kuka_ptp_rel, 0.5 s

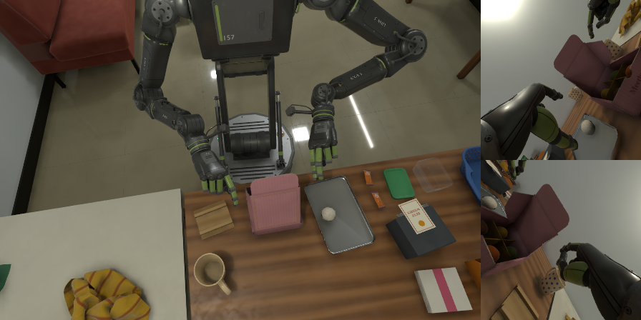R joints 16 28 -32 118 0 -44 9, 533 -105 139, 68 0 -73, 61 55 57, 0, tips 32 79 94, 29 109 121, 5 40 64, -10 37 59, -22 37 55. L joints 33 61 -72 131 -35 -60 71, 467 194 135, 72 13 -68, -67 40 -63, 91, tips 15 8 124, 23 -96 127, 6 -101 125, -10 -40 66, -21 -39 59. Torso joints 421. Base. Camera 795 -14 876, -45 -3 -89, 5 100 -6

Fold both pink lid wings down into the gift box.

R: PTP_REL {A1 23.23, A2 -6.06, A3 -4.25, A4 -13.21, A5 21.85, A6 -22.84, A7 -4.24}
L: PTP_REL {A1 -5.71, A2 -19.06, A3 -2.71, A4 2.55, A5 -16.43, A6 -20.96, A7 -1.56}
L: GRIP(77.8)
L: SET_thumb({thumb_x 0.1, thumb_y -10.7, thumb_z -0.1})
L: SET_index({index_x 0.3, index_y -5.0, index_z 0.0})
L: SET_middle({middle_x -0.1, middle_y 8.8, middle_z -0.1})
